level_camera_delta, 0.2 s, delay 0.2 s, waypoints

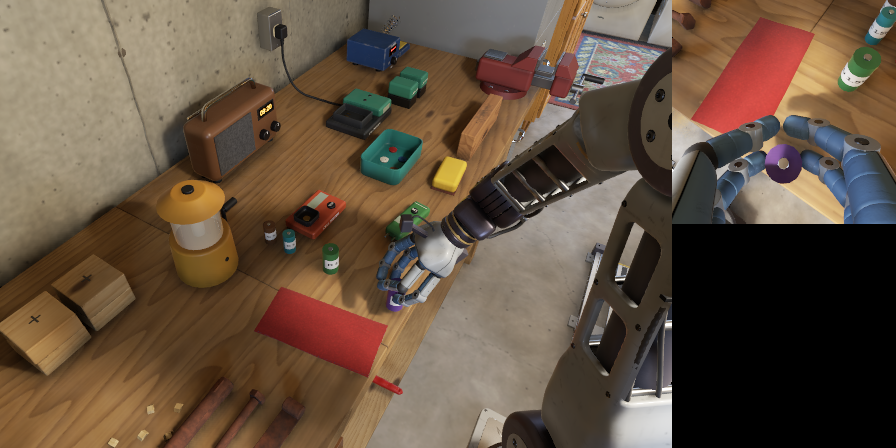R 105 646 513, -60 80 -3, -4 1 100, 2, tips 18 -10 144, 18 8 142, -18 21 146, -18 -22 147. Camera 722, 1 70 72, 100 -1 0

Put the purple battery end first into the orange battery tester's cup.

R475446549500512500499t500500500i500500500m500487496r500514496
